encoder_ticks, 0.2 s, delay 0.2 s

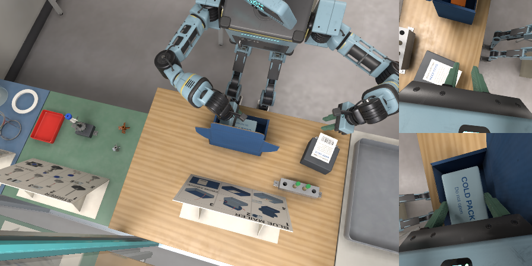R joints 113 21 -75 88 -83 80 -26, 535 7 111, -2 44 -90, 100 3 -1, 84. L joints 98 68 -45 102 -67 101 -50, 459 342 176, 0 -47 -88, -100 -1 0, 30. Torso joints 394. Base. Camera 1000 63 1337, -30 -16 -94, -29 95 -7
3339,2288,1197,3045,1102,2958,1755,84,3163,2823,1542,3212,1281,3200,1475,30,394,0,0,2048

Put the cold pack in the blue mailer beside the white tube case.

3331,2295,1183,3052,1097,2938,1753,75,3160,2824,1541,3212,1280,3198,1474,30,396,0,0,2048
